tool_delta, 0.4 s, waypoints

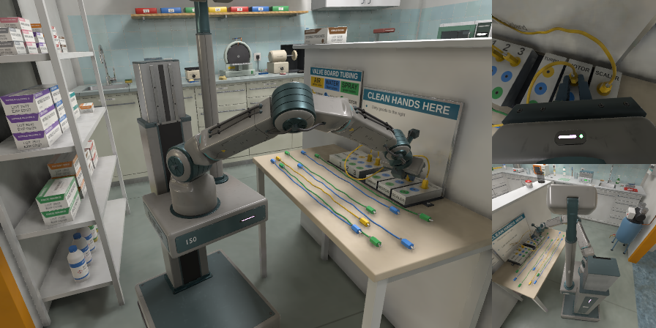R 528 436 909, 54 69 49, 66 2 -75, 15. Base. Camera 1193, -2 37 93, 100 5 0

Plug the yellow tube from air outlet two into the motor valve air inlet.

R501500498500500500510 B500500500
